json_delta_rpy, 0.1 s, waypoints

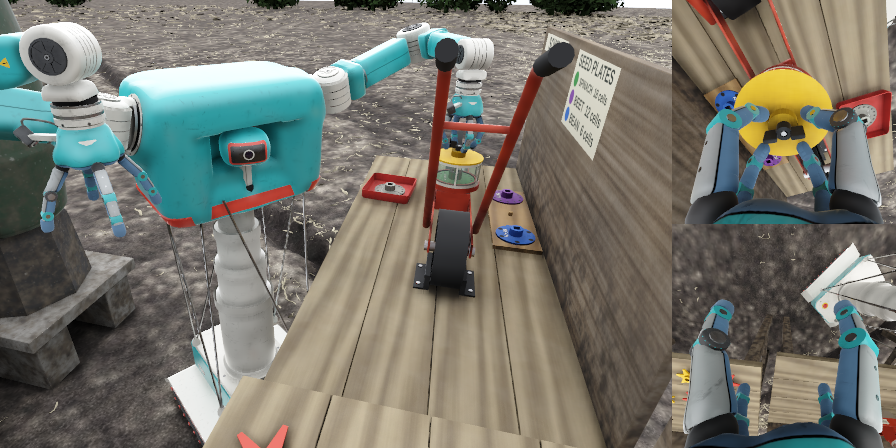R 318 -347 1017, 1 0 -100, 0 100 0, 126, tips 0 -73 123, 72 0 123, 0 72 123, -72 0 123. L 341 468 965, 0 -1 -100, -54 -84 0, 52, tips 0 33 123, 30 0 123, 0 -33 123, -30 0 123. Base. Camera 965 -440 1302, -68 56 -47, 63 78 1

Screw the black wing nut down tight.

{"right": {"position": {"x": 0.5, "y": 0.0, "z": -0.1}, "rotation": {"roll": 0.1, "pitch": 0.4, "yaw": 0.1}}, "left": {"position": {"x": -0.6, "y": 0.4, "z": -1.2}, "rotation": {"roll": 0.0, "pitch": 0.0, "yaw": 2.7}, "grip": 0.49, "thumb": {"thumb_x": 0.0, "thumb_y": 4.0, "thumb_z": -0.3}, "index": {"index_x": 6.3, "index_y": 0.0, "index_z": 0.2}, "middle": {"middle_x": 0.0, "middle_y": -4.7, "middle_z": 0.1}, "ring": {"ring_x": -6.2, "ring_y": 0.0, "ring_z": 0.2}}, "base": {"forward": -0.3, "left": 0.0, "turn_left": 0.0}}
